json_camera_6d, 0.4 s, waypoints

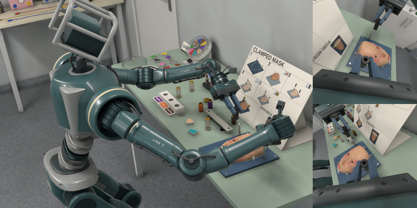R 390 108 1600, 0 18 98, 100 -4 1, 20. L 314 24 1781, 42 84 -34, -86 25 -45, 21. Base. Camera 1024, -11 -88 -47
{"right": {"position": [0.390, 0.108, 1.600], "rotation": [-0.038, -0.984, 0.176, 0.999, -0.037, 0.010], "gripper": 0.020}, "left": {"position": [0.314, 0.024, 1.781], "rotation": [0.292, -0.480, -0.827, -0.858, 0.251, -0.449], "gripper": 0.021}, "base": [0.000, 0.000, 0.000]}

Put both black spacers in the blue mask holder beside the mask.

{"right": {"position": [0.396, 0.101, 1.623], "rotation": [0.042, -0.983, 0.176, 0.997, 0.053, 0.058], "gripper": 0.000}, "left": {"position": [0.331, 0.034, 1.777], "rotation": [0.364, -0.492, -0.791, -0.855, 0.161, -0.493], "gripper": 0.000}, "base": [0.000, 0.000, 0.000]}
